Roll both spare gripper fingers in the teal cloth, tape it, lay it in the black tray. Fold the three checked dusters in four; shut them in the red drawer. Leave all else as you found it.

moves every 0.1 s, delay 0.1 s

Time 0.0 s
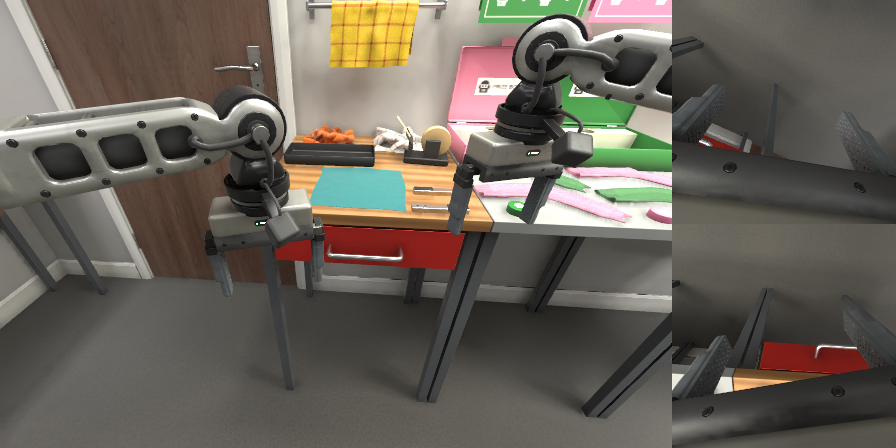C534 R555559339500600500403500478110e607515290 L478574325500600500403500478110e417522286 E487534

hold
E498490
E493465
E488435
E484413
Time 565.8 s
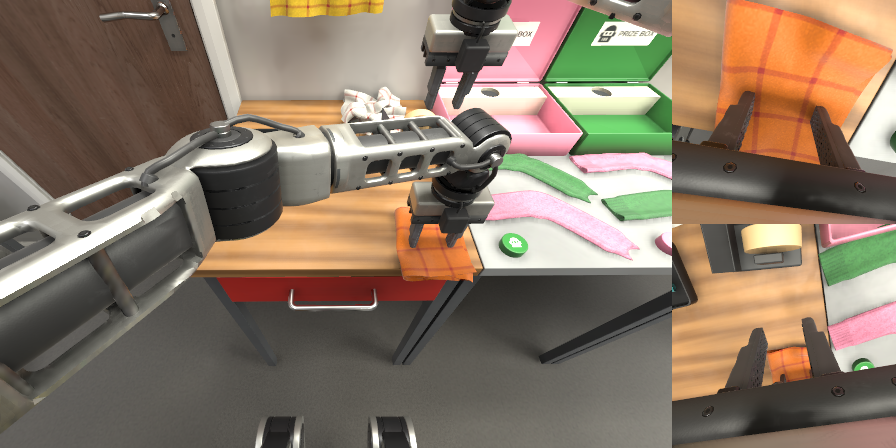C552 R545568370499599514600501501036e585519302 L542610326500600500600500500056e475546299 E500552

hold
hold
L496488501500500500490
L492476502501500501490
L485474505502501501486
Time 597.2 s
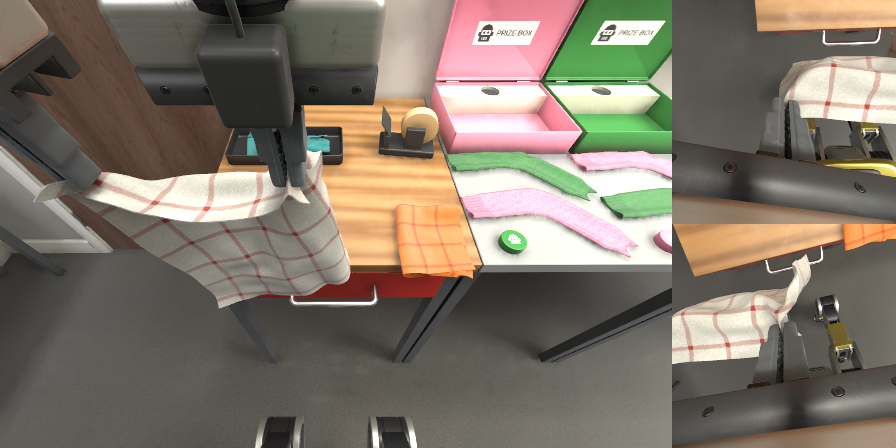C552 R490540294500599513600500501003e560497302 L449540294500599514597504475002e382510274 E500552

hold
hold
hold
R500506499 L500506500
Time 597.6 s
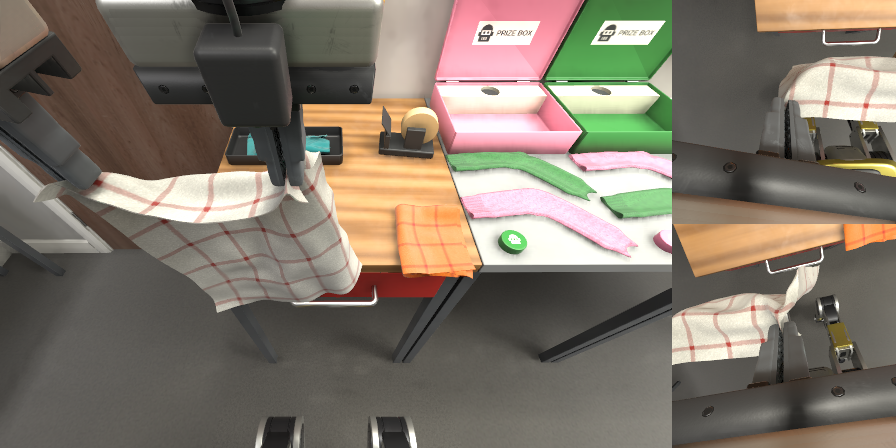C552 R489540295500599513600500501003e559497302 L449540294500599514597504475002e382510274 E500552

R500512499 L499512500499500500500
R499514499499500500500 L499515499
R499513499498501500500 L499514499499500500500
R500514499 L499514500498500500500
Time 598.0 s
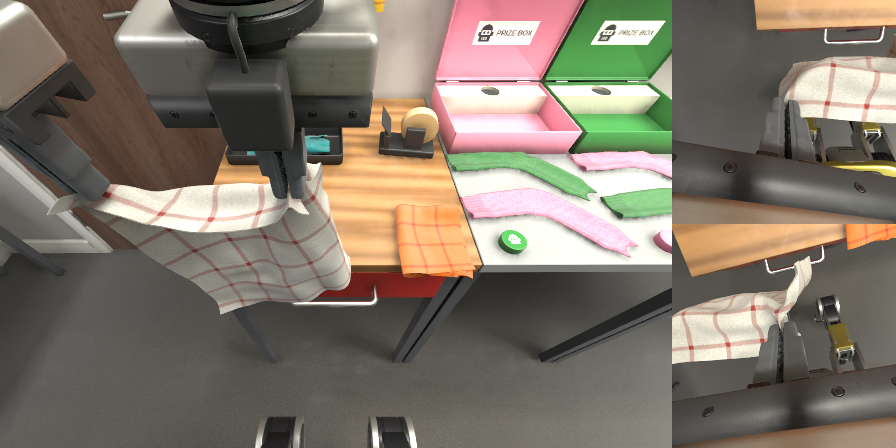C552 R489544294500599513600500501003e559498303 L449544294500599513597503475002e382512273 E500552

R500514500499500499500 L499514500
R499514501 L499514501
R498515501 L499514502
R499515502 L499515502e497503496
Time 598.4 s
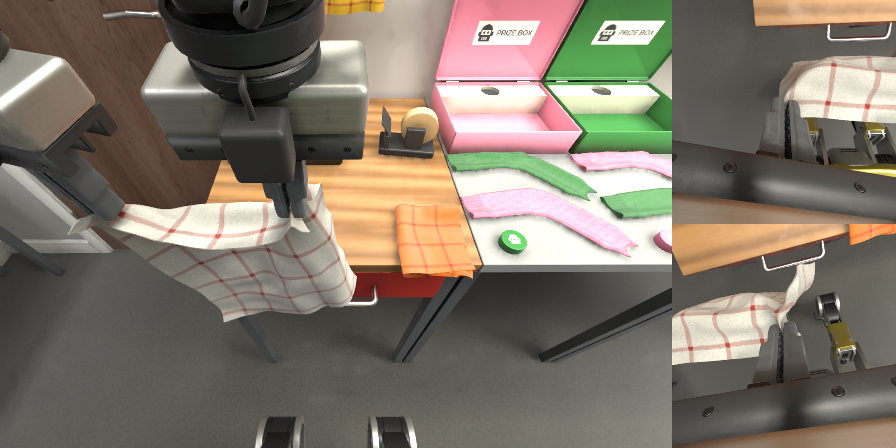C552 R489550294501599511600499500003e559501304 L448550294500599511597503475002e381515273 E500552

R499515503 L499515502
R499514504 L499514504
R499513506 L499513506
R499509512 L499510511
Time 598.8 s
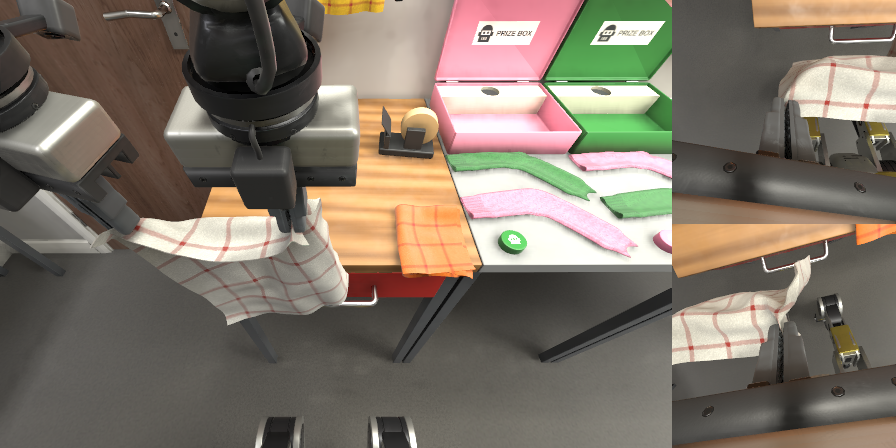C552 R489556295501599511600499500003e558505305 L448556295500599511597503475002e380517272 E500552

R499506517501500501500 L499506517501500500500
R500504520 L499504521
R500503522501500500500 L499503521501500500500
R499503522502500500500 L500503522502500500500
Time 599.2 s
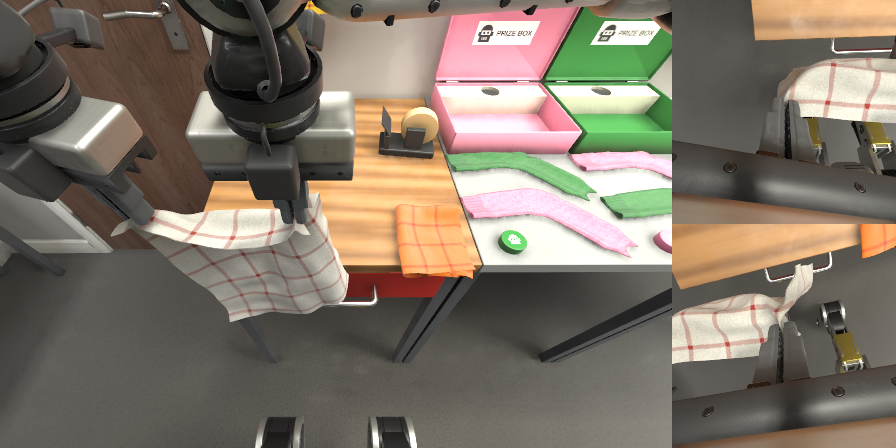C552 R488560302500599512600500500003e560507306 L447560302500599511597503475002e380519273 E500552

R499503522 L500503523
R500503523 L499503522
R500504523501500500500 L499503522502500500500
R500505522502500500500 L500505523
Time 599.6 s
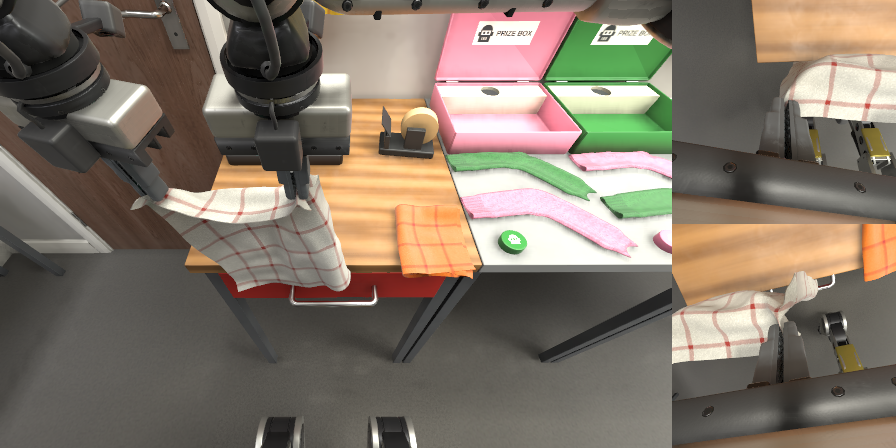C552 R488561312500599513600500500003e560509307 L447561311500599513597504475002e382520276 E500552

R499506522502500500500 L500507523
R500508523 L499508523501500500500
R500509523502500500500 L499508523502500500500
R499508523 L500508522502500500500
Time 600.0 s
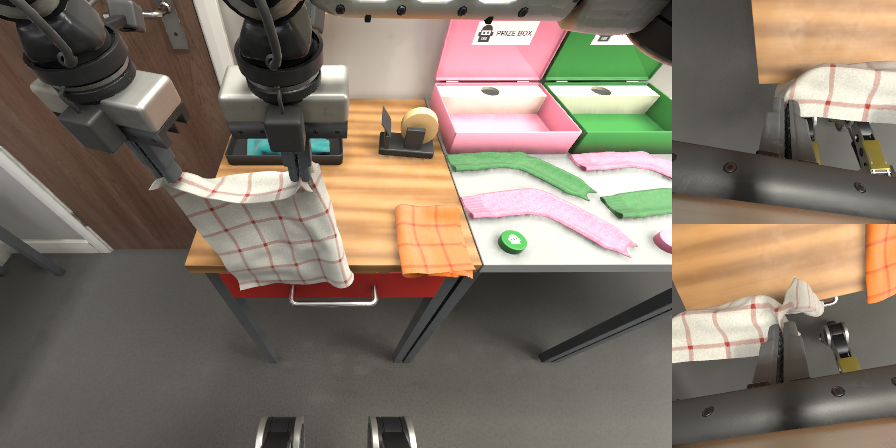C552 R488564323500599515600500500003e560512307 L447564323500599515597504475002e385522280 E500552

R499508523 L500508522
R500508523501500500500 L499508523502500500500e506501507
R500508523502500500500 L500509523e506499507
R500507523502500500500 L500507523502500499500e505501506
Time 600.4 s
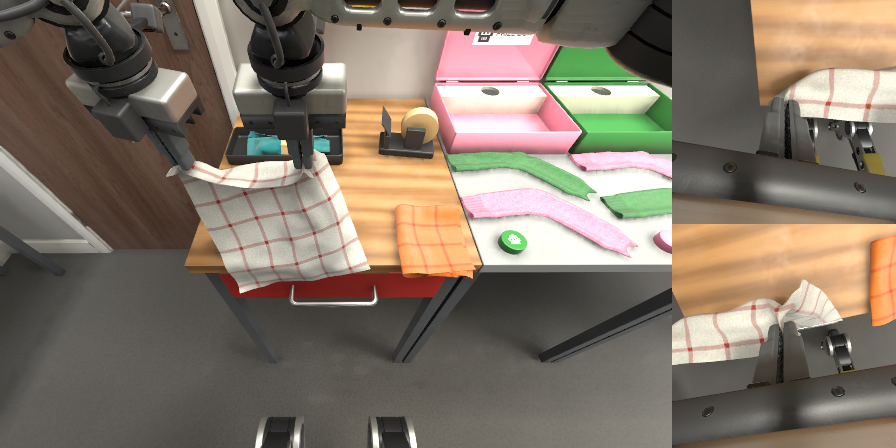C552 R488567332500599517600500500003e558514308 L447567331499599517597505475002e387523283 E500552

R500507523502500500500 L500507523503500499500
R500508523503500500500 L500507523503500500500
R499507522503499500500 L500507523
R500507522503500500500 L500507523503500500500
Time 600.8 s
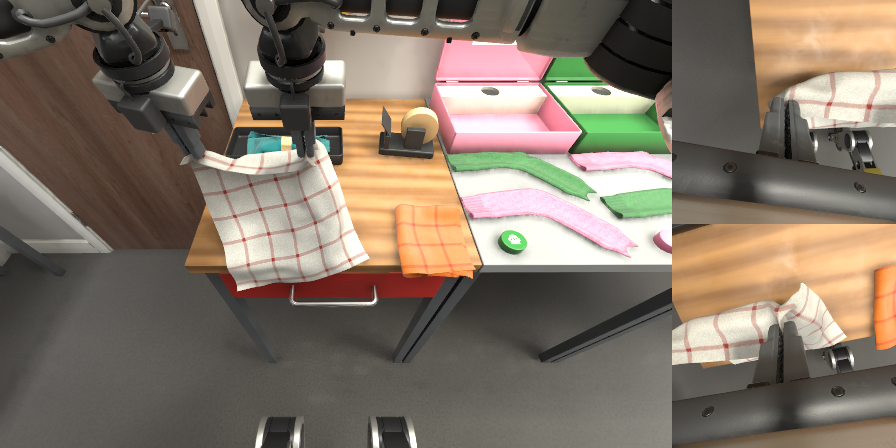C552 R488571342501598520600499500003e556516308 L447571341500598520597505475002e390524286 E500552

R500507523503500500500 L500507523503500500500
R500507523503500501500 L500507522503500500500
R500506522 L500506522503500500500
R500505522502500500500 L500506521
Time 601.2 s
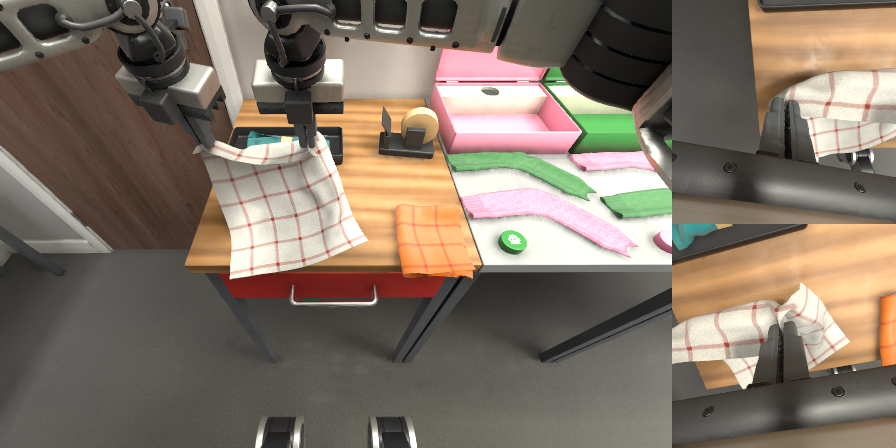C552 R488574353500597524600500500003e552519308 L447574352500597524597506475002e394526291 E500552

R500505521503500500500 L500505521502499500500
R500505520503500500500 L499505521503499500500
R500504520503500500500 L500504520503500500500
R500504520503500500500 L500504520503501500500
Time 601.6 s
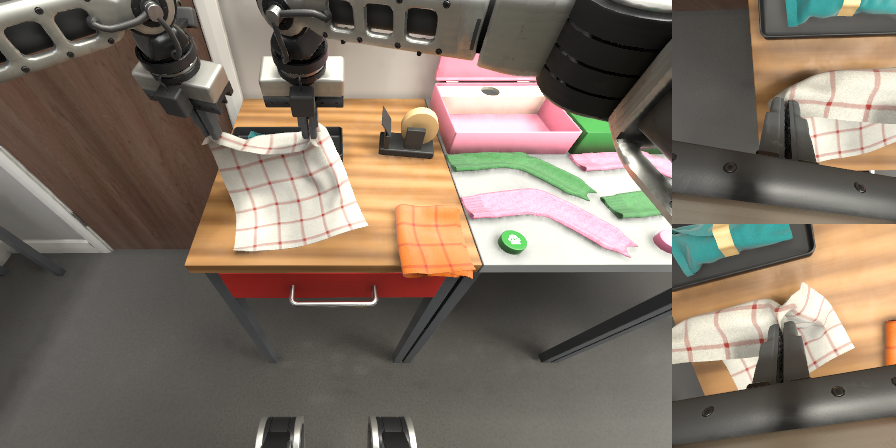C552 R488576362500596527600500500003e548521308 L446577362500596527597507476002e399527294 E500552

R500504520503500500500 L500503520503500500500
R500504520 L500504520503500500500
R500504519502500500500 L500504518
R499502511 L500502511501500500500
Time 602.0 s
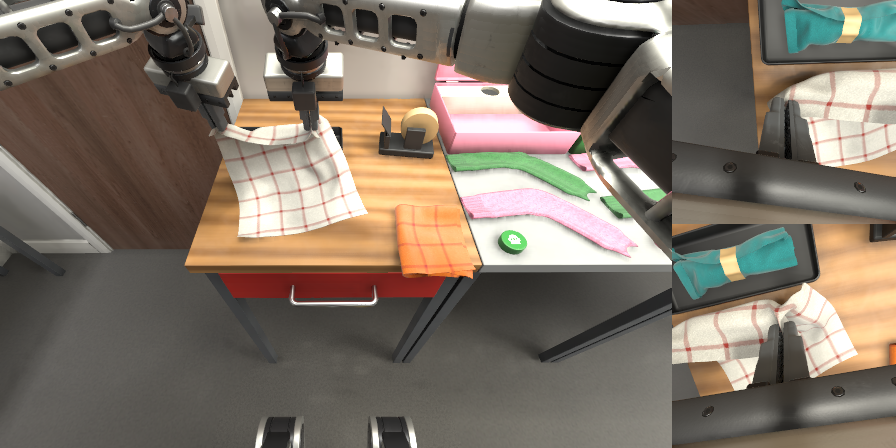C552 R488578370500595530600500500003e544523308 L446578369500595530597508476002e402528296 E500552

R500500504 L500500504
hold
L500500500501500500500
R500500500
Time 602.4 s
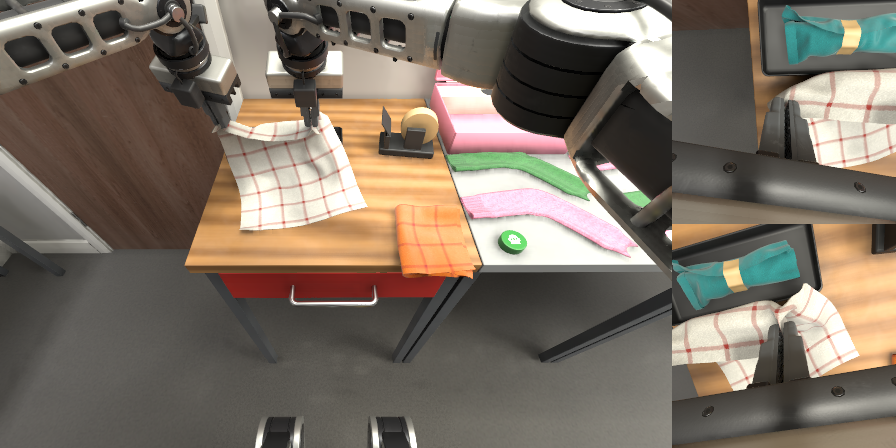C552 R488579373500595531600500500003e542524308 L446579372500595531597508476002e404528297 E500552

hold
R501501499500499500500 L500501499500499500500
R504506499499496500500 L504506495498496500500
R507512498497493500500 L508511490496493500500
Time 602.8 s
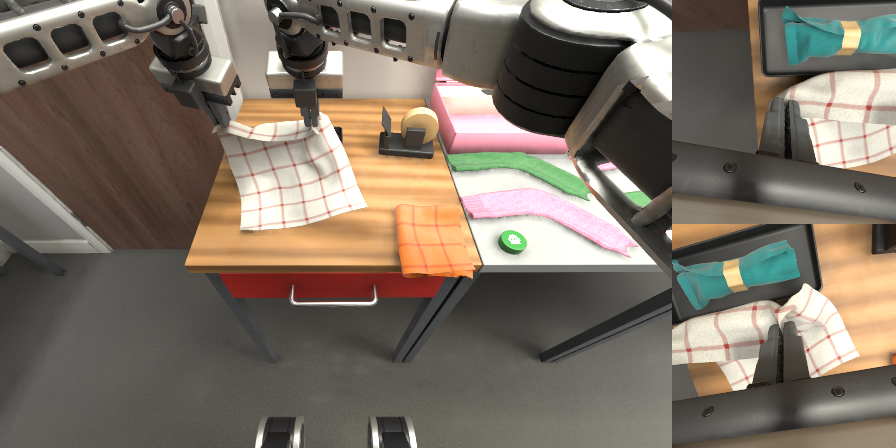C552 R488579372500595531600500500003e542524308 L446579372500595532597508476002e403528297 E500552

R508514497496492500500 L510514487496492500500
R508513497496492500500 L509513486496492500500
R507512495497493500500 L508512487497494499500
R507511494498495499500 L507511487497495499500
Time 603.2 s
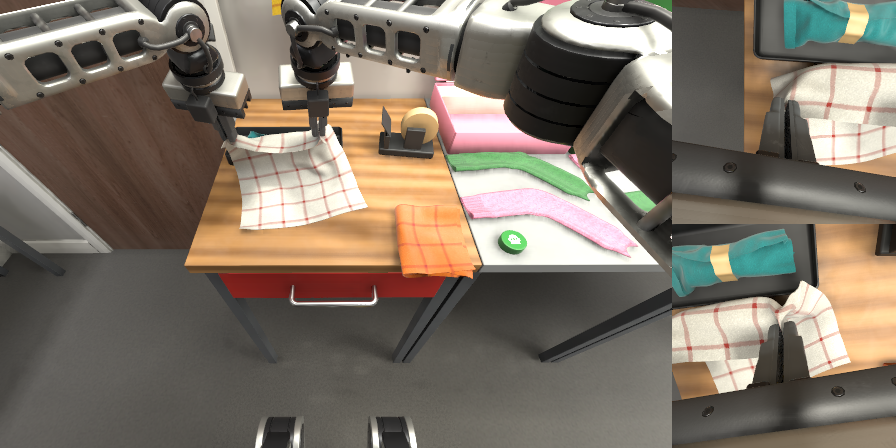C552 R491584371497596526599500511003e546526308 L450584367497596526599507487002e405530298 E500552

R506510493498496499500 L506510487497496500500
R505509493497496500500 L507509487498496500500
R505509493497496500500 L507509487498496499500
R505510492498496499500 L506510487498496499500
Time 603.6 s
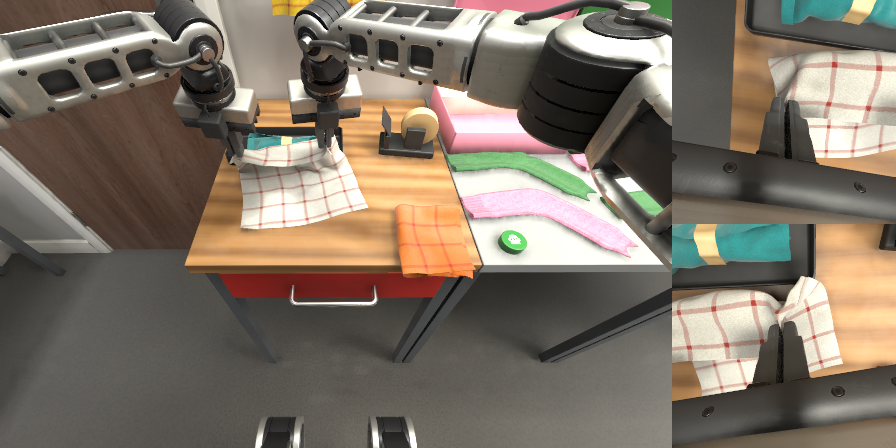C552 R494588369496597523598500518003e550528309 L453588362496597522600506493002e405532298 E500552

R505511491498497499500 L506511487498497500500
R505512490498498500500 L506511487498498500500
R504512490498498500500 L506511487498498499500
R505512490499498500500 L505512487498498499500
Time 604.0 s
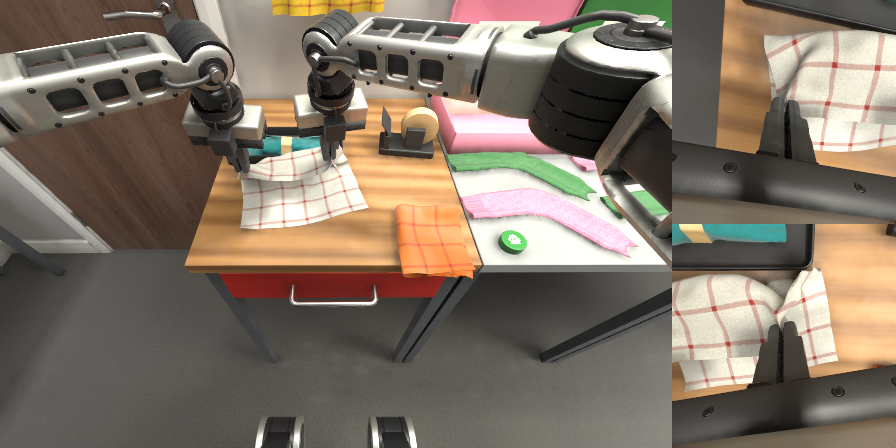C552 R496593365496598519597500523003e554530309 L456593356495598519600505497002e405534298 E500552

R504512489499498500500 L504512487498498500500e499502499
R505512489498498499500 L504512487498498500500
R504511490 L504511488
R503510490498499500500 L503511489499500499500
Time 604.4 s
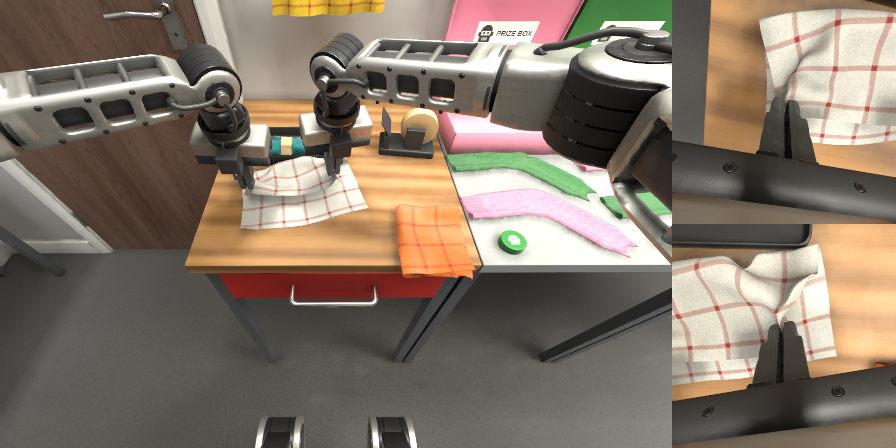C552 R498598360496598517597500526003e557533309 L458598350495599516600505500002e404536297 E500552

R503510490498500500500 L503510490498500499500
R502510490 L503510490
R502510491499500499500 L504510489499500500500
R503509492498500499500 L503509490499500500500
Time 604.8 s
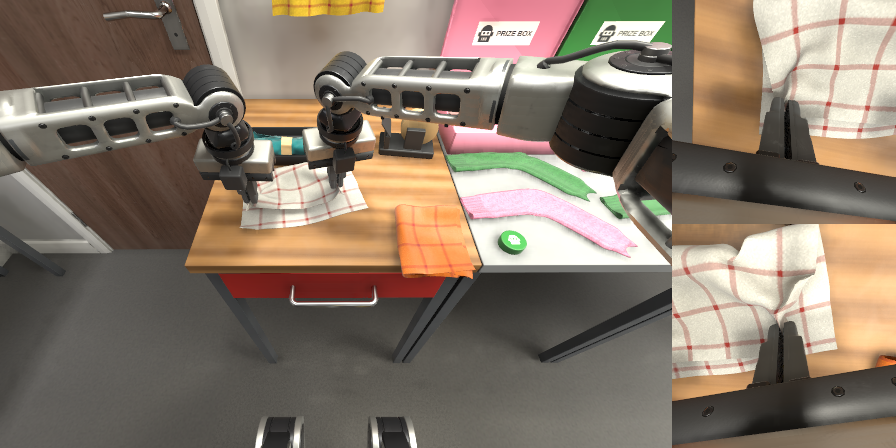C552 R499603356496599515597500526003e560535308 L459603346496599514600504501002e403538296 E500552

R502506494 L501505494
L500502498
hold
hold
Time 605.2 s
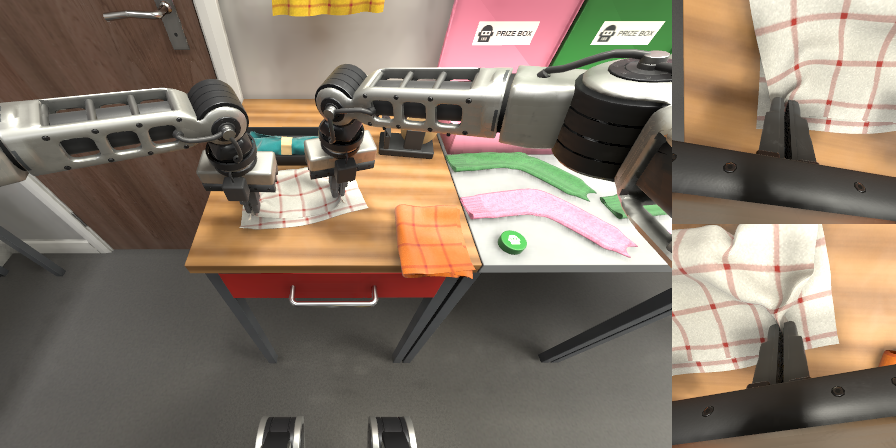C552 R500606353497599513597500526003e561536308 L460605343496599514600504501002e403539296 E500552

hold
hold
hold
L501499501
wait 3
R501500499 L500500498
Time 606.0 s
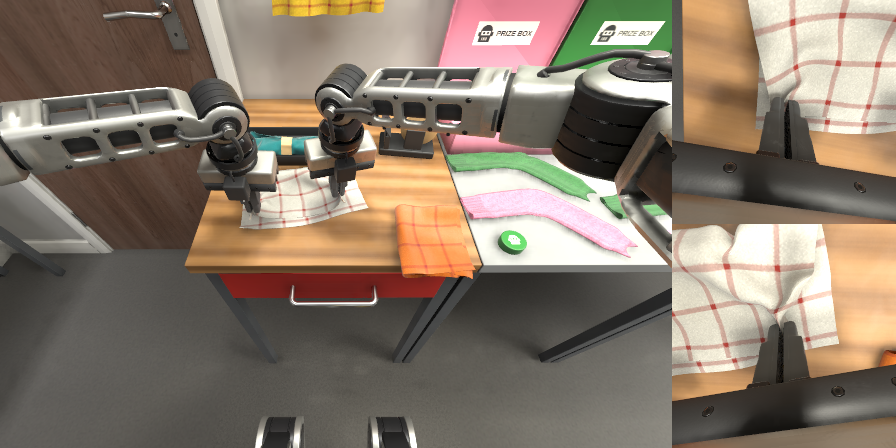C552 R500605353497599513597500526003e561536308 L460605343496599513600504500002e403539296 E500552

R501499497 L501499495
R502499496 L502499494
R502499496 L502500494
R502500497 L502500495
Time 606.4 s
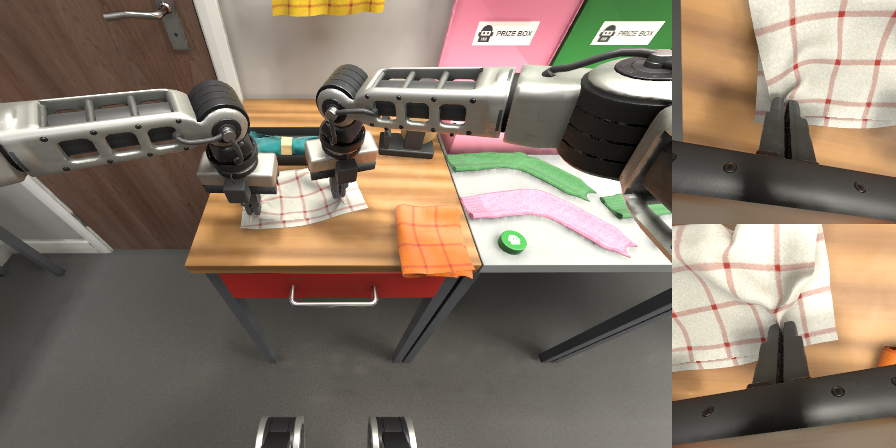C552 R500605352497599513597500526003e562535308 L461605341496599514600504500002e403539296 E500552

R501500497 L501501495
R501502497 L501502496
R502504497 L501504496
R501505497500500501500 L502505497
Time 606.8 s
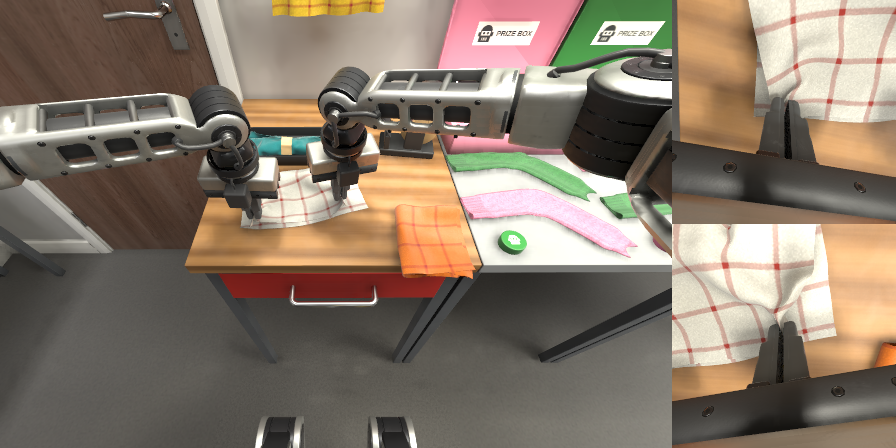C552 R501606351497599513597500526003e563535308 L461606339496599514600504501002e402540295 E500552

R501505498 L502505497
L501503498
hold
hold
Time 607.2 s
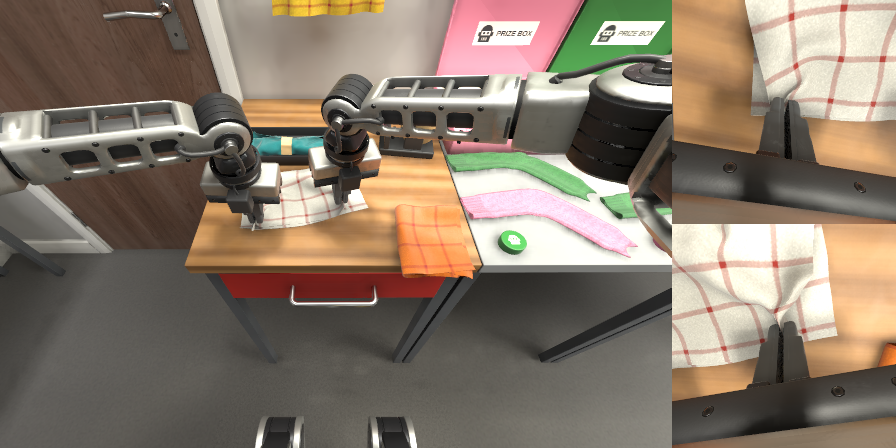C552 R501607350496599514597501526003e564536308 L462607338496599514600504500002e402541295 E500552

R500500500500500500528 L500500500500500500523
hold
hold
hold
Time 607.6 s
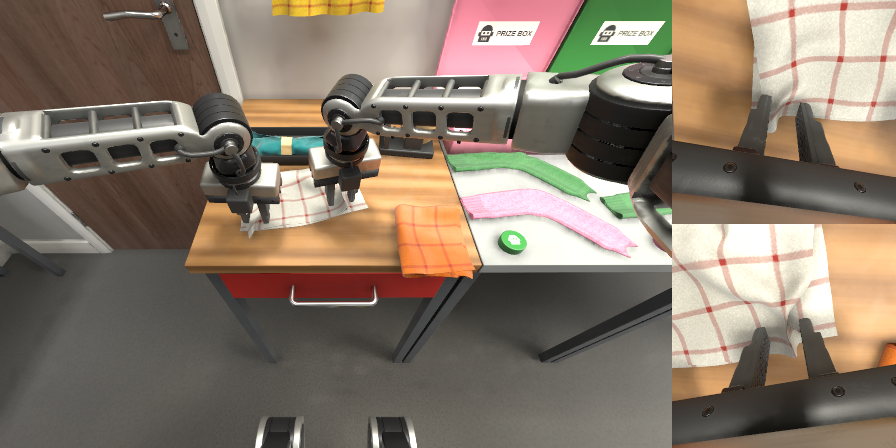C552 R501607350496599514597501526031e564536308 L462607338496599514600504500025e402541295 E500552

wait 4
R500494500 L500495500
R500489499 L500489500
R501486500500500499500 L500487500500501500500
R503486501 L500488501499500500500
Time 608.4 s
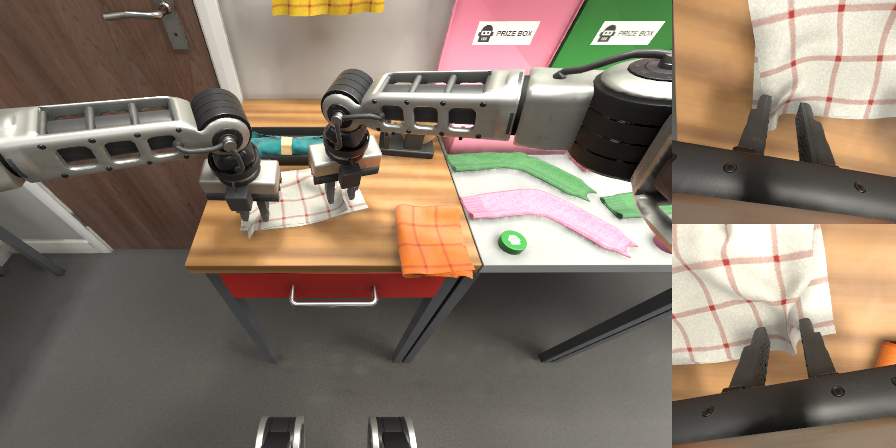C552 R501605350496599514597500526031e565535308 L462605338496599514600504500025e402540295 E500552

R507485501 L501489504498499499500
R511485502500501500500 L503490505497497499500
R513484503500502500500 L503492506497496499500
R514484503500503500500 L503493507496496499500
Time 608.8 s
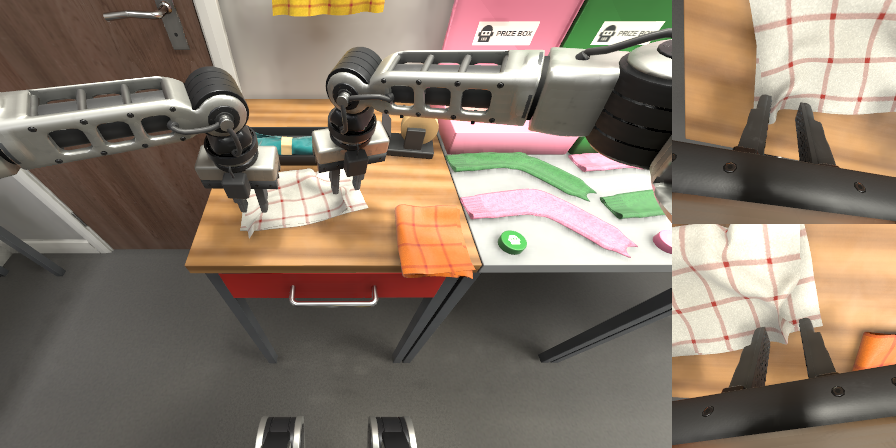C552 R505598351497599514597500525031e569531307 L463600340497599510600503503025e403537296 E500552

R515484503 L503493508496496499500
R516484504500502500500 L503492508497496499500
R515484504500502500500 L503492507497496499500
R514484503500502500500 L503493507497496499500
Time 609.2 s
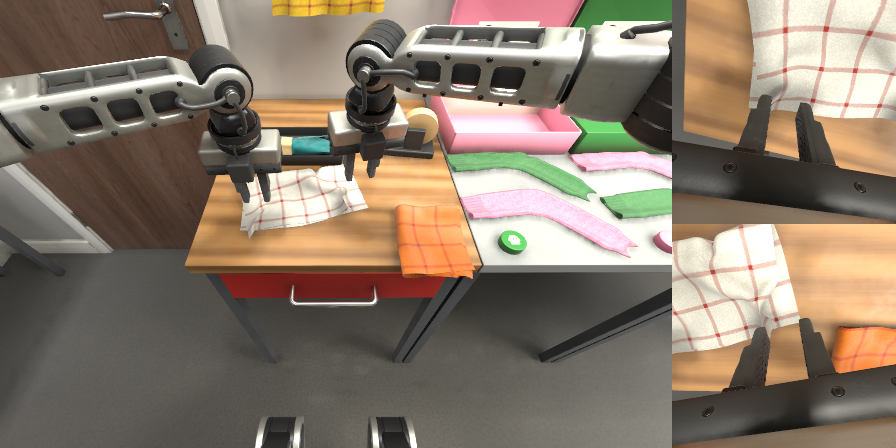C552 R510591352497599514598500522031e573528307 L464597343498600505600501508025e406537298 E500552

R515484503500502500500 L503493507497496499500
R514485503500502500500 L503493507496497499500
R509491502 L502496504498498499500
hold
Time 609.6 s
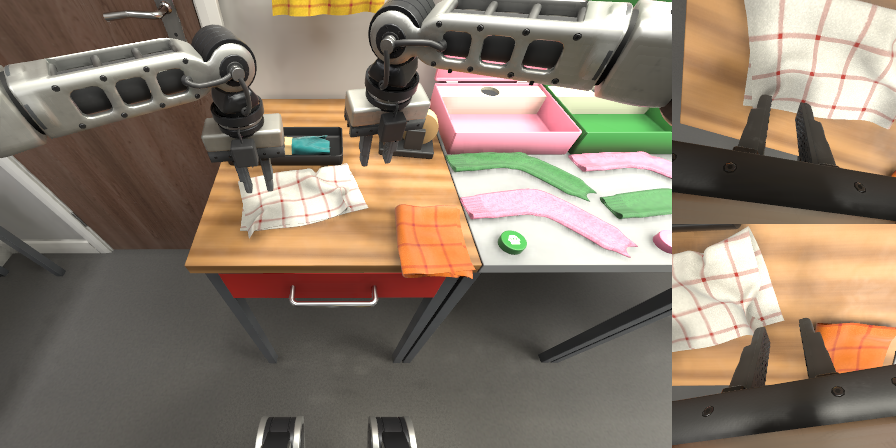C552 R517584354497599514598500519031e578525305 L465594346500600500599500513025e409536300 E500552

L500500500
hold
hold
R497507499498500498500 L502505505500499500525
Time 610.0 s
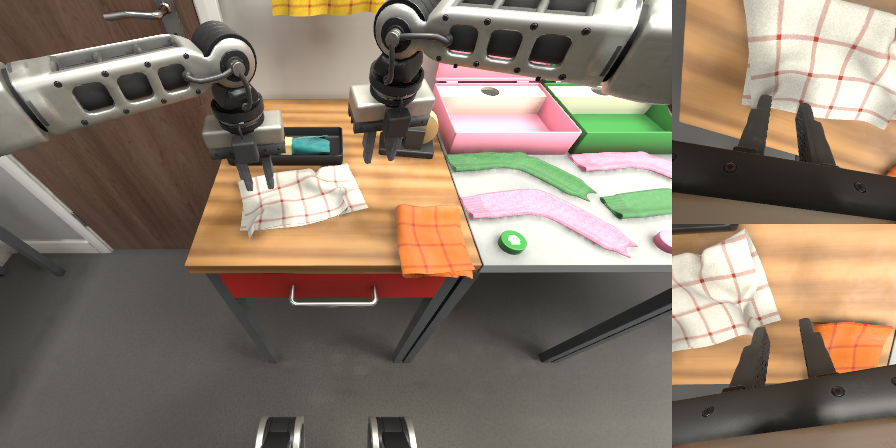C552 R517584354497599514598500519031e578524305 L465593346500600500599500514025e409536300 E500552

R494515497496499496500 L504510509500497500500
R492519495496498496500 L505512510500496500500
R492518495496497496500 L505511509500496500500
R492516496496497496500 L506511509500496500500
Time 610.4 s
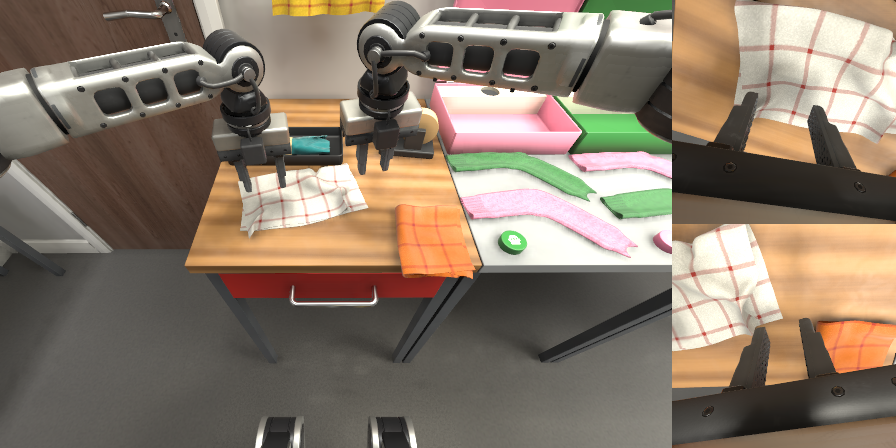C552 R515590352502600509598496521031e574526306 L467597349500600500598500519050e412537301 E500552

R492517496496498496500 L505512509500496500500
R493517496496498496500 L505511509500496500500
R494516496497498497500 L504511507501497500500
R495515497498499498500 L503510505501498500500
